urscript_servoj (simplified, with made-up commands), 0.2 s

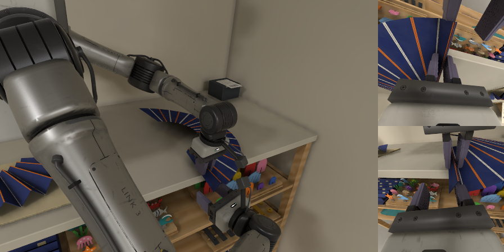R joints 14 46 -40 84 144 -75 62, 397 -226 824, -11 99 1, 99 11 12, 55. L joints 66 -11 -90 75 66 -98 2, 420 -160 863, -2 17 -98, -99 -11 0, 15. Torso joints 430. Base. Camera 19 -650 1315, 50 73 -46, 84 -54 7
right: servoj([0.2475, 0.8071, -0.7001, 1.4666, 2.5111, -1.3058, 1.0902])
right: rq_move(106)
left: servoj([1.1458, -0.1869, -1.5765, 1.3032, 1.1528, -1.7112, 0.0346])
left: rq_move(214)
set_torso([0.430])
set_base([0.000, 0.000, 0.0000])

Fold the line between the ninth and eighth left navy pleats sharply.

right: servoj([0.2430, 0.8059, -0.7289, 1.4650, 2.5072, -1.2744, 1.1686])
right: rq_move(105)
left: servoj([1.1368, -0.1696, -1.5833, 1.3207, 1.1462, -1.7023, 0.0387])
left: rq_move(235)
set_torso([0.428])
set_base([0.000, 0.000, 0.0003])
